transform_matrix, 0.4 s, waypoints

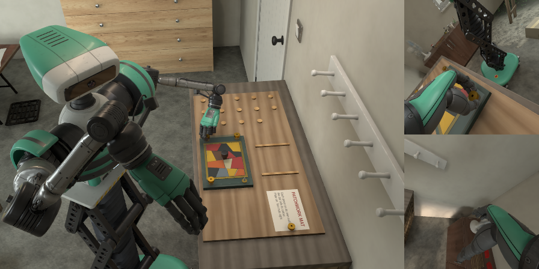R 507 -305 691, 0 0 -100, 100 0 0, 96, tips 15 -12 123, 21 106 124, 4 106 125, -13 107 122, -28 104 102. L 136 541 62, 0 -3 -100, -4 100 -3, 19, tips 15 -29 125, 24 -63 125, 6 -64 125, -10 -43 56, -22 -41 51. Base. Camera 797 -717 1319, -36 66 -66, 89 45 -4
right matrix: 0.001 1.000 -0.001 0.507 1.000 -0.001 -0.003 -0.305 -0.003 -0.001 -1.000 0.691; gripper: 0.096; thumb: 0.015 -0.012 0.123; index: 0.021 0.106 0.124; middle: 0.004 0.106 0.125; ring: -0.013 0.107 0.122; little: -0.028 0.104 0.102
left matrix: -0.999 -0.039 0.003 0.136 -0.039 0.999 -0.034 0.541 -0.001 -0.034 -0.999 0.062; gripper: 0.019; thumb: 0.015 -0.029 0.125; index: 0.024 -0.063 0.125; middle: 0.006 -0.064 0.125; ring: -0.010 -0.043 0.056; little: -0.022 -0.041 0.051
base: 0.000 0.000 0.000

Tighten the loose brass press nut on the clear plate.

right matrix: 0.001 1.000 -0.001 0.508 1.000 -0.001 -0.002 -0.305 -0.002 -0.001 -1.000 0.691
left matrix: -0.586 0.809 -0.041 0.137 0.810 0.585 -0.023 0.542 0.005 -0.047 -0.999 0.062; gripper: 0.004; thumb: 0.014 -0.042 0.121; index: 0.023 -0.057 0.124; middle: 0.006 -0.057 0.123; little: -0.021 -0.041 0.051
